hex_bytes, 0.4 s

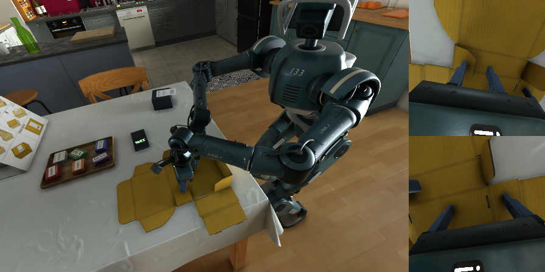R -128 614 563, -37 92 -14, -36 0 93, 110. L -139 585 425, -19 98 1, -35 -8 93, 45. Base. Camera 1392, -6 66 75, 100 9 0

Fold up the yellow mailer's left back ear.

8008008008008008000047CE8308F08057FF800A35800800800
